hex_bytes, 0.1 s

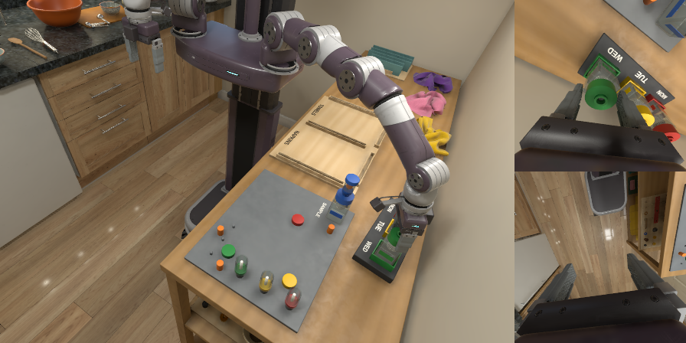R -292 445 898, 0 100 0, 85 0 -52, 94. L 446 647 460, 15 99 -3, 20 0 98, 62. Base. Camera 1641, 7 69 72, 99 -10 0

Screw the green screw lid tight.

800800800800800800000800800800800800800825800800800
